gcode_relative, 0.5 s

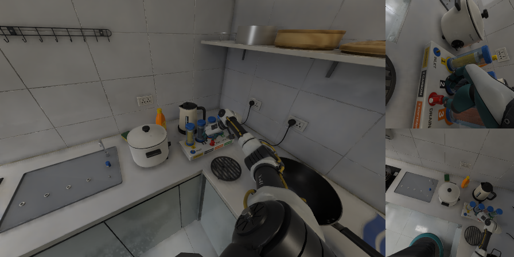R 463 -638 899, 24 -24 -94, 69 72 -1, 27, tips 13 26 124, 23 68 126, 6 68 126, -10 40 66, -21 39 59. Base. Head -45 34. Camera 69 -66 1465, 57 -59 -58, -71 -71 2

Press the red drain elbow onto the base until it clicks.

G91 G1 X-0.1 Y-0.3 Z-0.3 A0.0 B0.0 C0.0 S28.7
M100 (thumb) 2.8 -0.4 0.6
